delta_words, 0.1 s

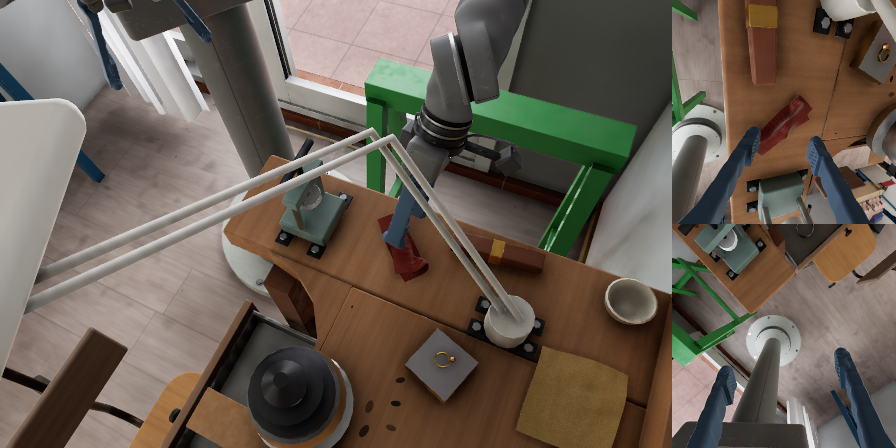R -304 490 553, 0 100 0, -84 0 -54, 124. L 27 673 368, -27 93 -26, -46 -36 -81, 61. Camera 731, -10 87 48, 99 11 0

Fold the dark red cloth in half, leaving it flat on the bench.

R right 0 L left 1 near 2 tipnear 6 cw 8 tipright 7
